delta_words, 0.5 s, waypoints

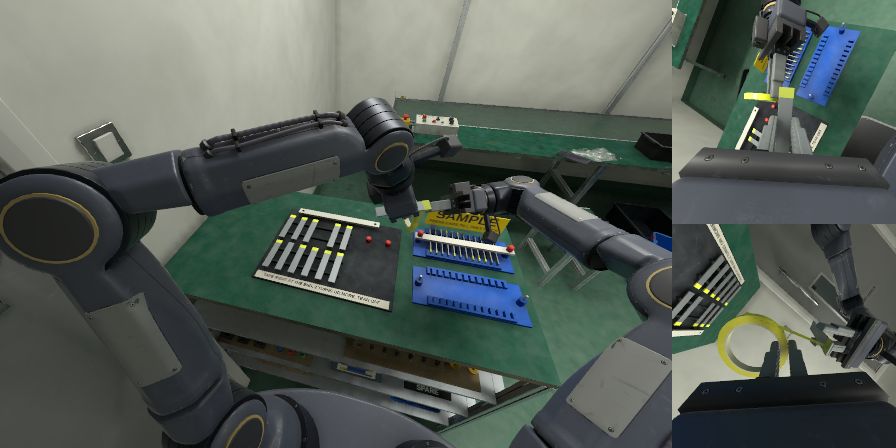R 189 367 425, -99 10 -9, -1 -71 -71, 12. L 136 322 376, 39 84 39, 13 37 -92, 19. Base. Camera 636, 0 70 72, 100 0 0

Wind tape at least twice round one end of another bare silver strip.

R right 28 up 11 near 108 tipnear 42 cw 4 tipright 4 close 12 L right 18 up 9 away 2 tipaway 8 ccw 1 close 19 B500500500
